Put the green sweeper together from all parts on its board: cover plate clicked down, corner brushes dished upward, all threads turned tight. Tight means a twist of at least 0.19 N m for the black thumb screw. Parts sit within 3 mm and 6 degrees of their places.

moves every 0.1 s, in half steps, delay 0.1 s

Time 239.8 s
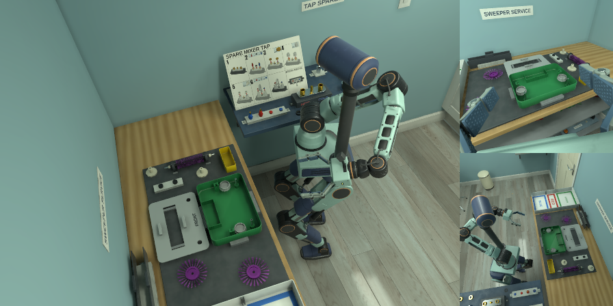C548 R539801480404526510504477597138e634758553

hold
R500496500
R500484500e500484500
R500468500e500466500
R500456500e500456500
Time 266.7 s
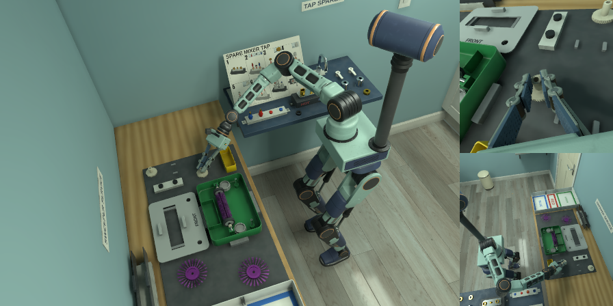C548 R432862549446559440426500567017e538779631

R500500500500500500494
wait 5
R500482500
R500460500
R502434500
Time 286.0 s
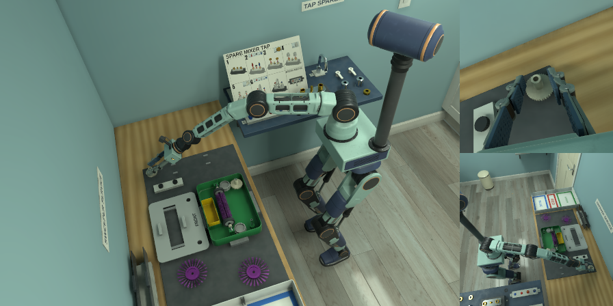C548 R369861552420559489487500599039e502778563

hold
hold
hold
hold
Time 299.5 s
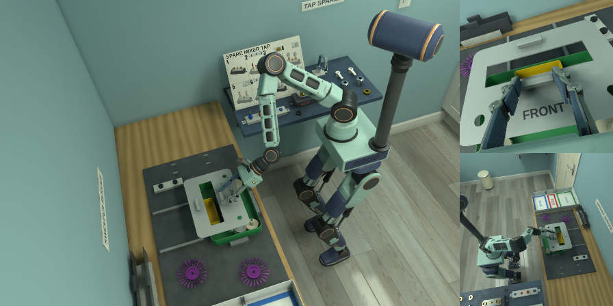C548 R464840491424560476469500595059e518735570

R537526510
R526520505
R512510503
hold
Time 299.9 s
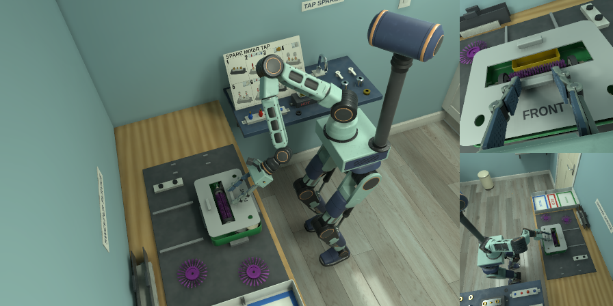C548 R473845494424560476469500595059e516738569

hold
R500498500
hold
R500502500
R500504500
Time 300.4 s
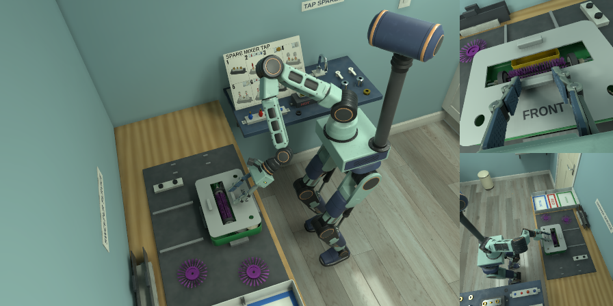C548 R474846494424560476470500595059e516738569

R500508500
R500510500
R500510500
R502510500
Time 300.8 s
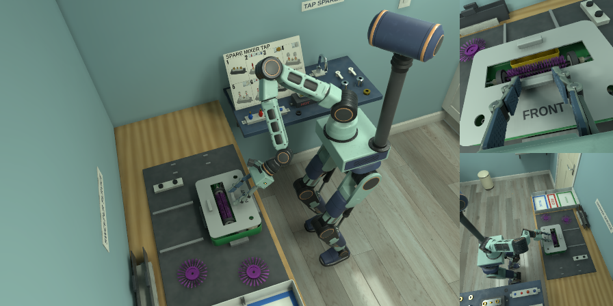C548 R474847494424560476470500595059e515740569

R502510500
R500510500
R500510500
R500508500500500500500
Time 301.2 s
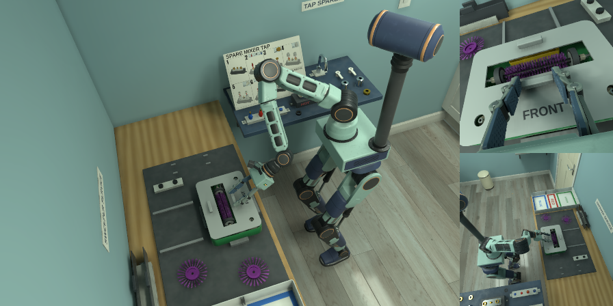C548 R474850494424560476470500595059e514742569

R500508500
R500510500
hold
hold
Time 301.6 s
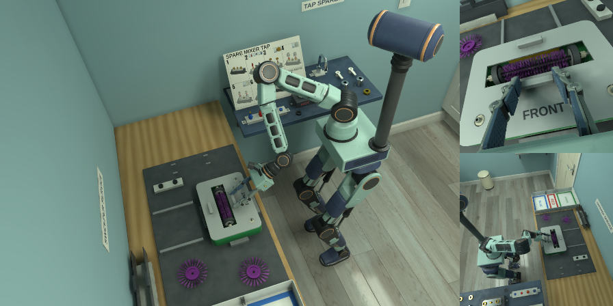C548 R474852494424561476470500595059e513744568

hold
hold
R500506500
R500512500
R500518500
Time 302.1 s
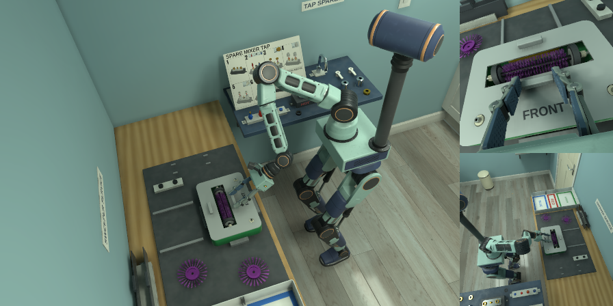C548 R474852494424560476470500595059e513745568

R500522500
R500528500
R500532500
R500532500
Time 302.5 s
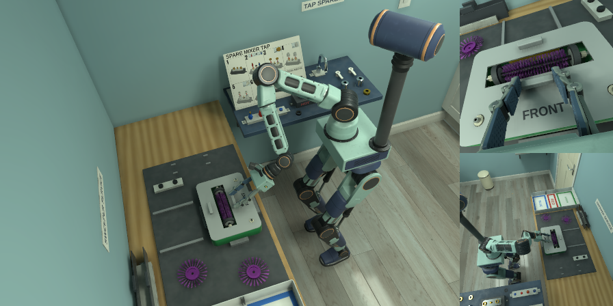C548 R474853494422558475470500595059e511746568

hold
hold
R500522500
R500514500
R500506500
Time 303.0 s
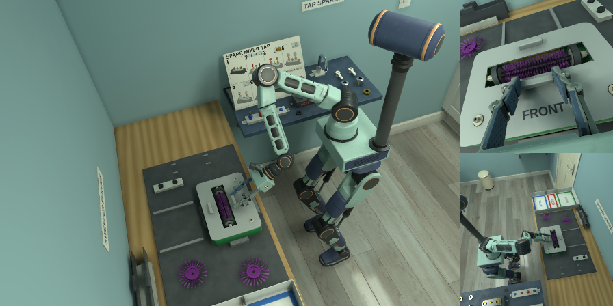C548 R474853494422558475470500595059e511747568

R500500500
hold
R500500500502500496517
hold
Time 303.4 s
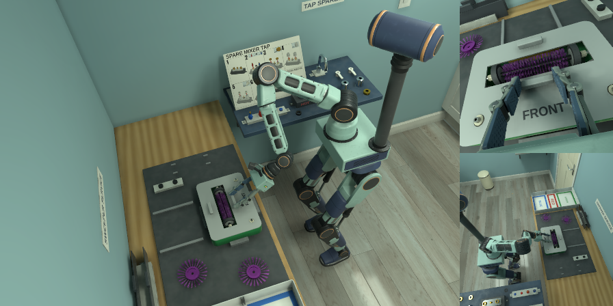C548 R474853494424560476470500595059e512745568

hold
R500500500500500500500
R500496500
R500480500
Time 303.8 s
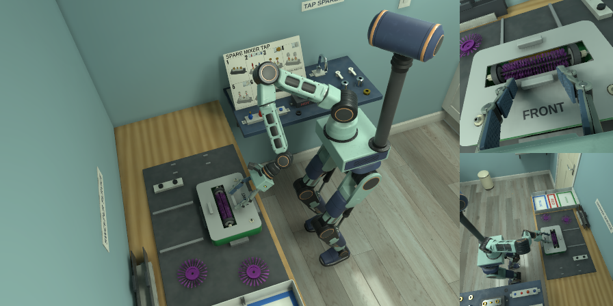C548 R474852494424561476470500595076e512745568

R498462496500500500540
R484456473500500500540
R469464446500500500540
R456484424500500502540
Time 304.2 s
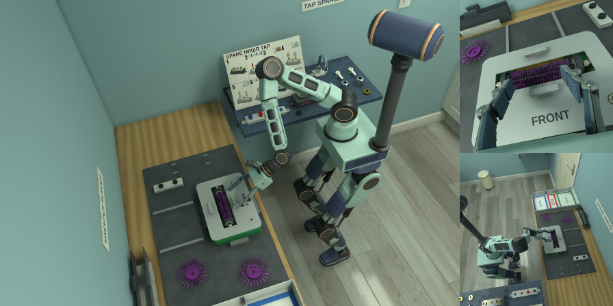C548 R471844490424560476470500595093e516739568

R449506413498500502538
R445516407498500502500
R445518407
R447518411500498504500
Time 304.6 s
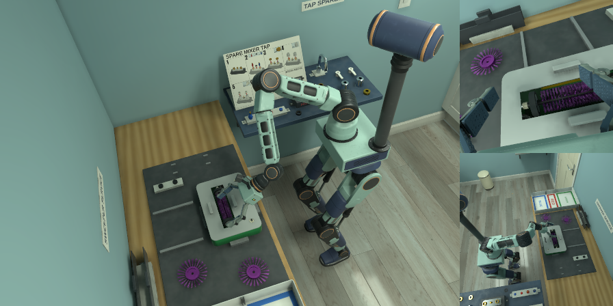C548 R460845470423559476470500595138e512744555

R447518409498498504500
R447518409498500504500
R447518407498500504500
R447520409498498504500
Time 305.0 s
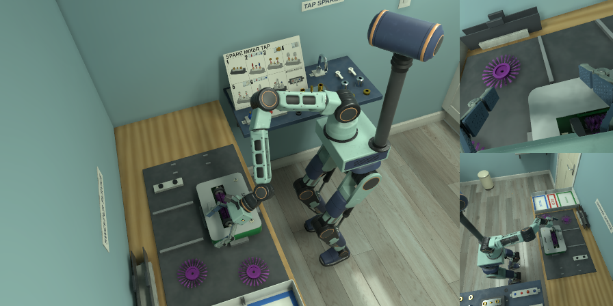C548 R449849450422557476470500595138e510755540

R445520409498498504500
R445520409
R449520413498500504500
R458526428
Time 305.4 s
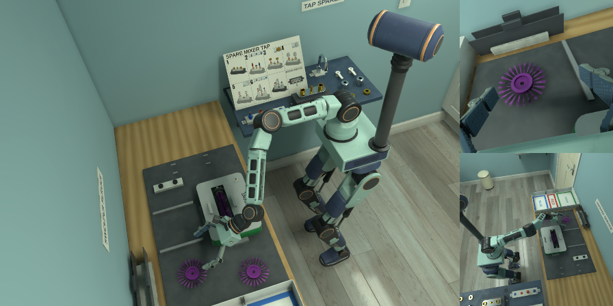C548 R437853430421556475470500595138e511768523

R469532444
R476528463
R483522475500498502500
R491514488
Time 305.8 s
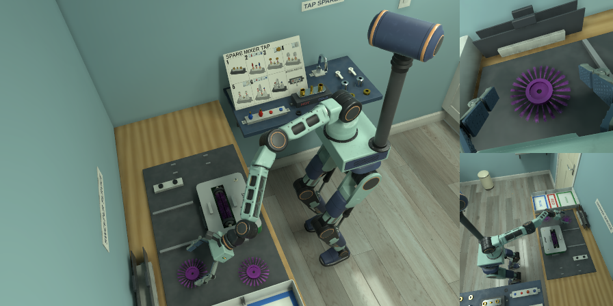C548 R430859418420555475470500595138e516782511

hold
hold
hold
R498518500
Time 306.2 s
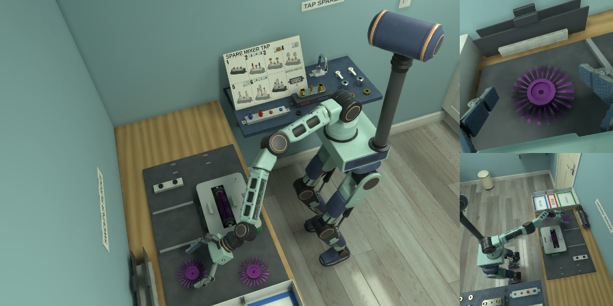C548 R430860417420554474469500595138e517784509

R494534498
R496538498
R498528500
R500516500
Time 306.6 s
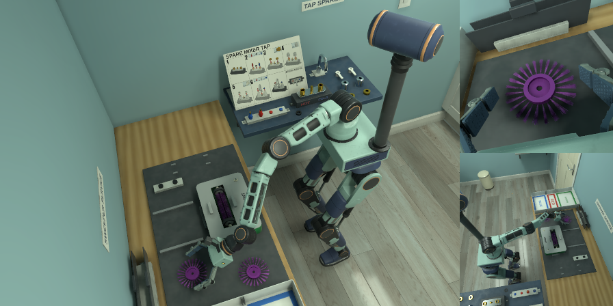C548 R429866417420555474469500595138e518789507

hold
hold
R500500500500500500479
hold
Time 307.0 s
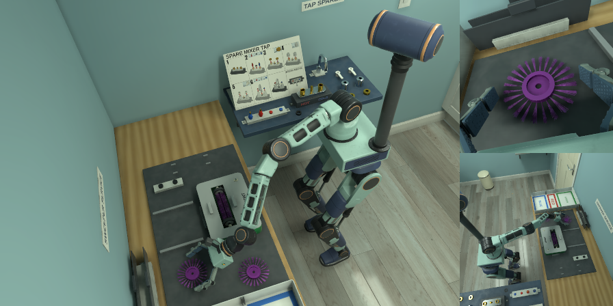C548 R429868417420554474469500595138e518791507

hold
hold
hold
hold
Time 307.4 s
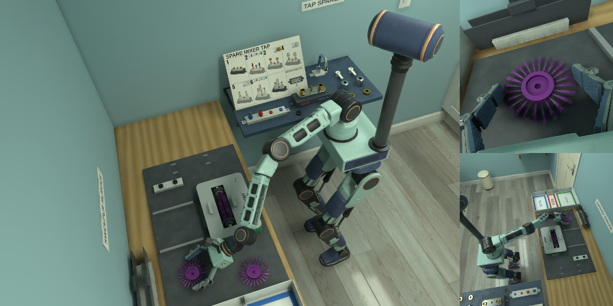C548 R429868417420554474469500595121e518791507

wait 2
R500478500
R502454502
R502426504
R509410510500498500500
